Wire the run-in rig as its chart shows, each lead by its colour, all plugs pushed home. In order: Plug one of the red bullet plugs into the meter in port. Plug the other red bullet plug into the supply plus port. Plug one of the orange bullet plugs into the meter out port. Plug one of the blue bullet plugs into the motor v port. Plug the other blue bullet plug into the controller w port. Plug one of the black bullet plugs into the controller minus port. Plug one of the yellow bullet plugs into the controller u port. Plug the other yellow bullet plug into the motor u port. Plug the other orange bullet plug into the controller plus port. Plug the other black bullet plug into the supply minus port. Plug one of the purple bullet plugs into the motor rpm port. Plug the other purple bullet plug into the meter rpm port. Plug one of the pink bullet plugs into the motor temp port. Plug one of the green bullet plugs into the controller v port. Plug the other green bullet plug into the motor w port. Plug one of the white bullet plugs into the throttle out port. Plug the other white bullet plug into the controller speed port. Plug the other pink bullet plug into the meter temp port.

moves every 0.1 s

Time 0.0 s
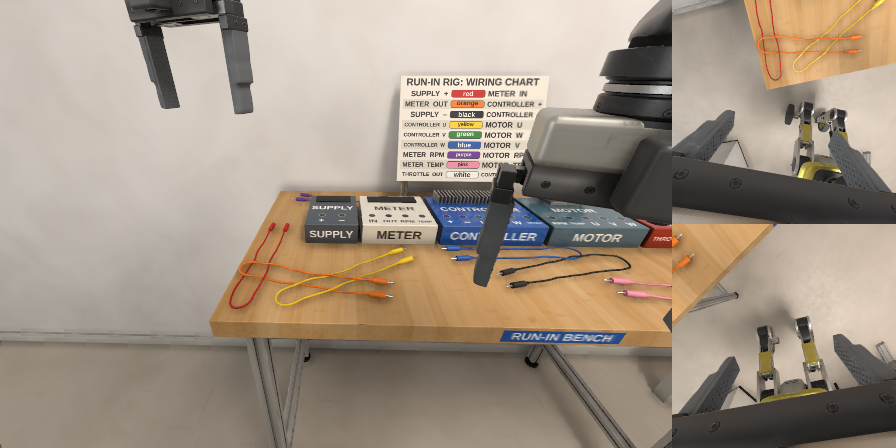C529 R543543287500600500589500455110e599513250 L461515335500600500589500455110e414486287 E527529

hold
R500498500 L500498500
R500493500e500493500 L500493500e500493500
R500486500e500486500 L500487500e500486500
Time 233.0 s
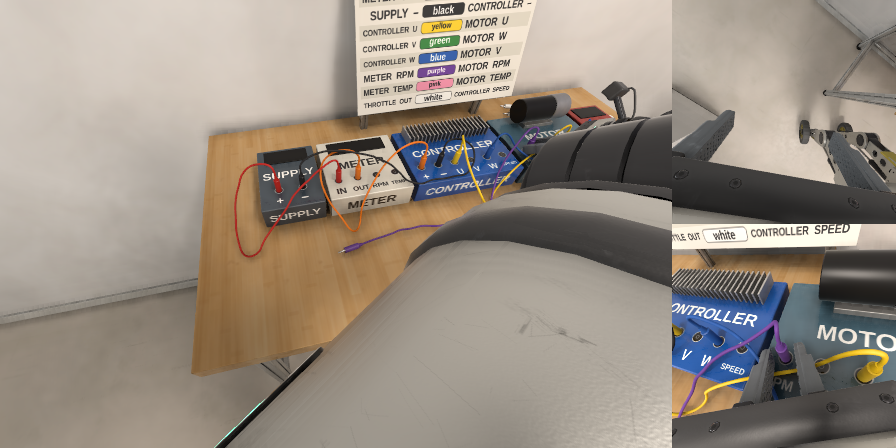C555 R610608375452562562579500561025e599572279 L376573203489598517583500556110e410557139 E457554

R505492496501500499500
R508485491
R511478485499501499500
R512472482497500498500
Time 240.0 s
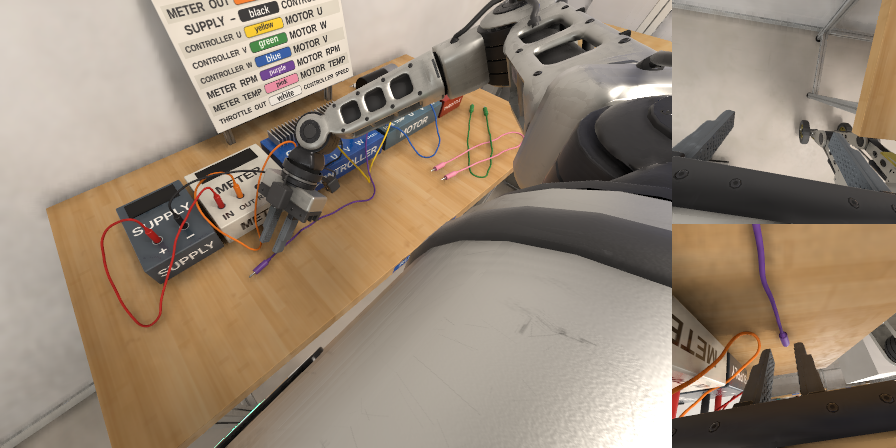C555 R468615313457574448577500437025e555540340 L376574203489598517583500556110e410557139 E457554

R496503495501501499500e494497502
R493506489502502498500e489496503
R490508486503502499500e484498503
R488510485
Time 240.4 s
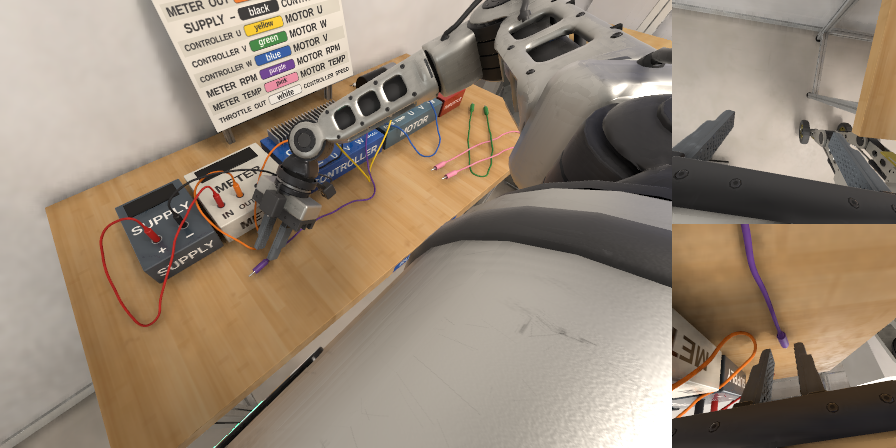C555 R466617309458576451576500435025e551538341 L376573203489598517583500556110e410557139 E457554

R491512490
R496513495500500499500
R499510498
R499506499
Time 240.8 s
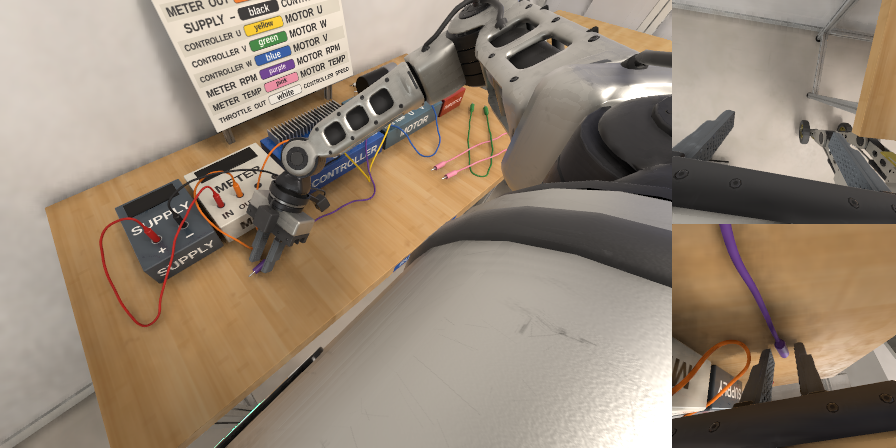C555 R463621306458577451576500435025e546540341 L376573203489598517583500556110e410557139 E457554

R500503500
hold
hold
R500500500500500500475
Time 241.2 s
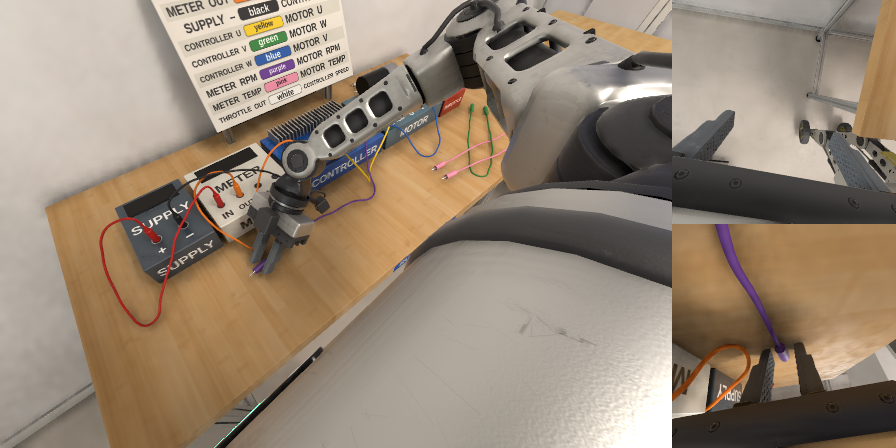C555 R463622306458576451576500435025e546541341 L376573203489598517583500556110e410557139 E457554

hold
hold
hold
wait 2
R500490500501499500500
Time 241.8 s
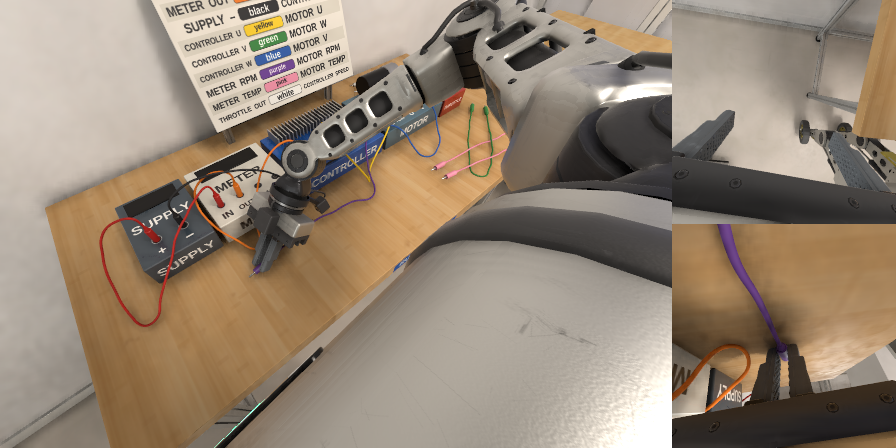C555 R463622306458576451576500435011e546541341 L376573203489598517583500556110e410557139 E457554

R500480501502498499500
R501470503505496496500
R502465504507494494500
R503471506509491493500e491469501
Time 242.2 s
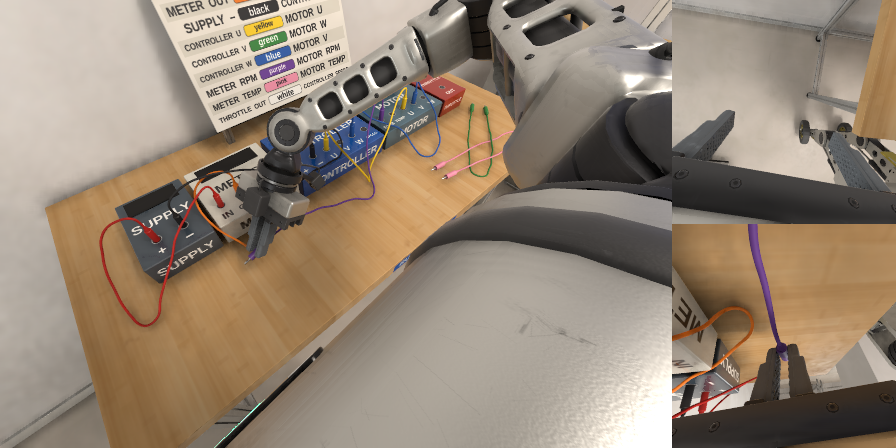C555 R464609308466583455580501440011e546532342 L376573203489598517583500556110e410557139 E457554

R503481508511489492500e483474500
R502487510513489492500
R503490511513490492500
R503489511513489492500
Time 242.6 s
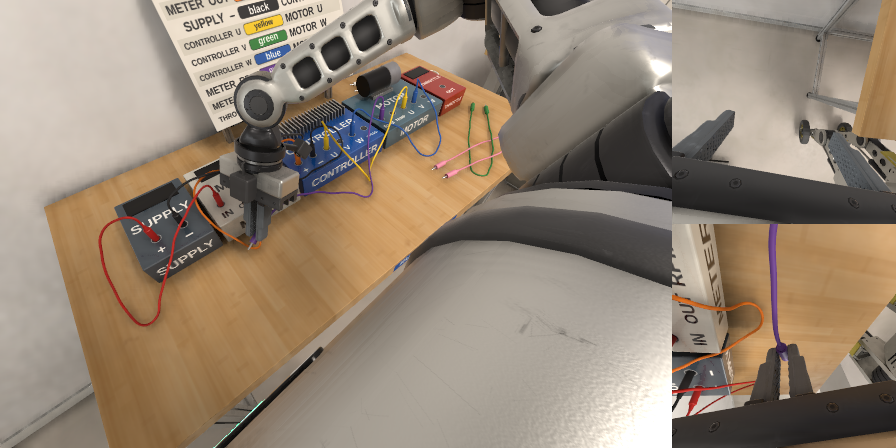C555 R465603311481592466588501452011e539522341 L376572203489598516583500556110e410557140 E457554

R502490512514489493500
R501490512514489494500
R502490512514489495500
R502489512514489495500
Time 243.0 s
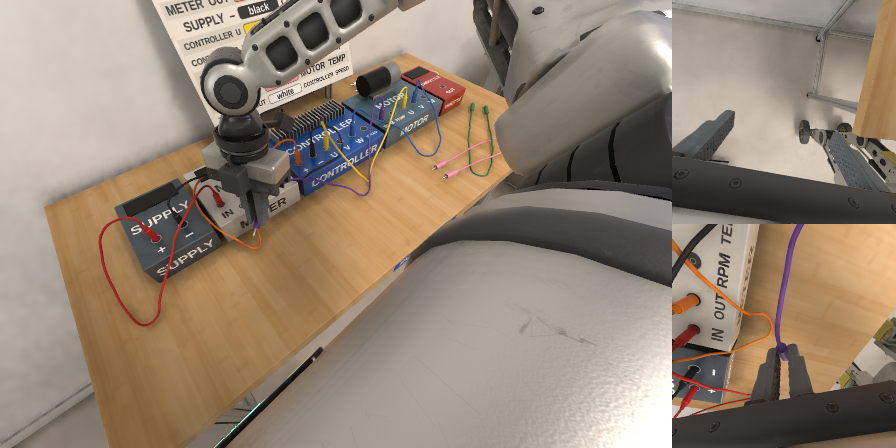C555 R466598317495599486595501469011e533514340 L376572203489598516583500556110e410557140 E457554

R501489512515489496500
R500490513515489496500e490491497
R501491513515490497500e493494498
R500491514515490498500
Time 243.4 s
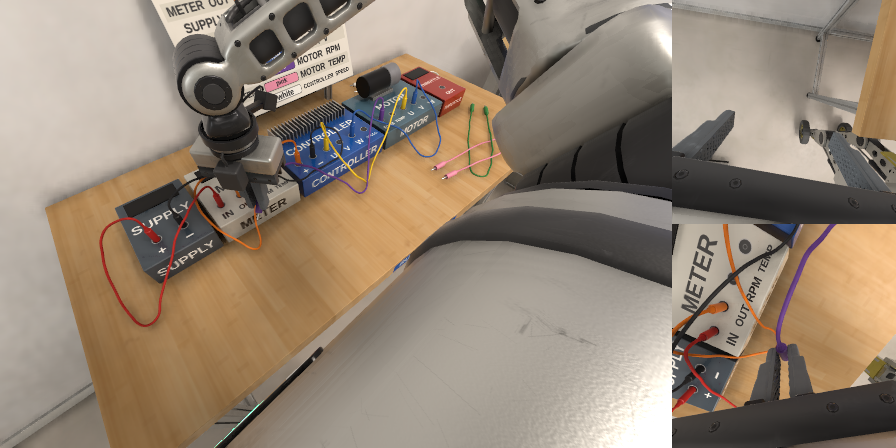C555 R466595323501600507599501485011e529510338 L376573203489598517583500556110e410557139 E457554

R500490514515489498500
R499491514515489498500
R499491514515489499500
R499492514515489500500e499495498
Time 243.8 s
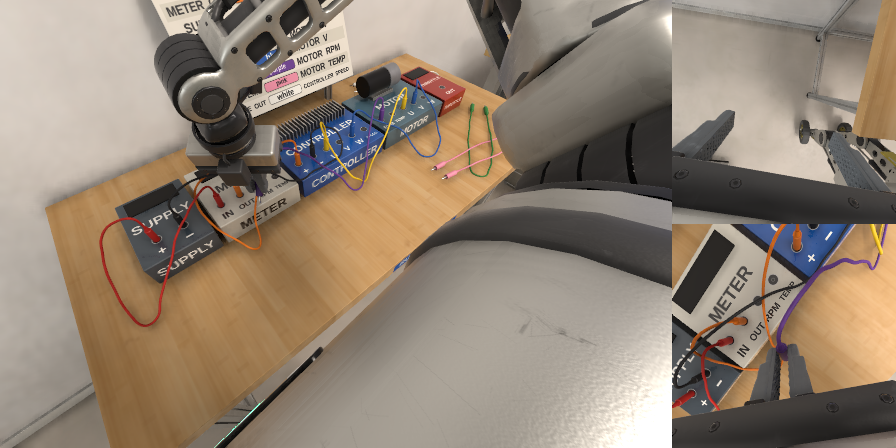C555 R466591328500596527600500499011e526505336 L376573203489598517583500556110e410557139 E457554

R499491515515489501500e503501501
R499492515515490502500e504501501
R499492515515490502500e504502502
R498491515515489502500e506506503
